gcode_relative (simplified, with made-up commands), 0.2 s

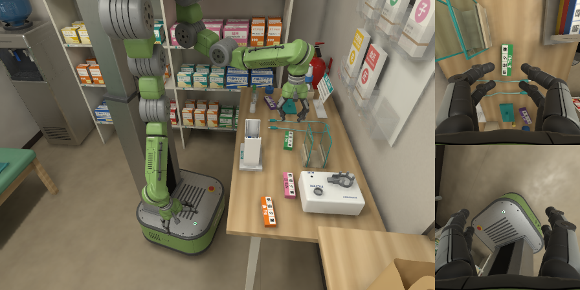R 160 -271 516, 17 23 -96, -58 -76 -29, 126, tips 18 -74 147, 18 74 147, -18 74 147, -18 -74 147. L 533 91 905, 5 -3 -100, -99 -10 -5, 44, tips 18 30 146, 18 -30 146, -18 -30 146, -18 30 146. Base. Camera 559 -811 1508, -27 70 -66, 94 34 -3

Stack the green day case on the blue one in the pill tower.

T1 G91 G1 X0.6 Y-0.2 Z-0.3
T2 G91 G1 X6.3 Y7.0 Z-43.2 A0.8 B2.3 C-0.5 S44.0
